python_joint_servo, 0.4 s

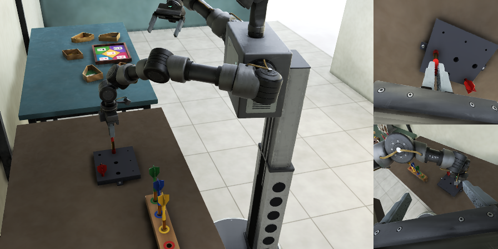R joints 114 52 -57 138 -66 17 -41, 402 -132 534, 38 69 -61, 87 -49 -1, 110. L joints 98 -18 -147 48 -43 42 -171, 633 -3 126, 0 0 -100, -31 95 0, 7. Torso joints 921. Base. Camera 452 1421 1077, -8 -84 -54, -100 9 2
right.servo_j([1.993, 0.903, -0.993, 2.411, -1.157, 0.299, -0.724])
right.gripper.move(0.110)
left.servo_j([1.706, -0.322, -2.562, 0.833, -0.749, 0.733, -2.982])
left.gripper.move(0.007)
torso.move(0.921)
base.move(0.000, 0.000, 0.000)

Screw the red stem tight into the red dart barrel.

right.servo_j([1.995, 0.903, -0.992, 2.411, -1.158, 0.301, -0.722])
left.servo_j([1.695, -0.316, -2.510, 0.815, -0.820, 0.706, -2.831])
left.gripper.move(0.019)
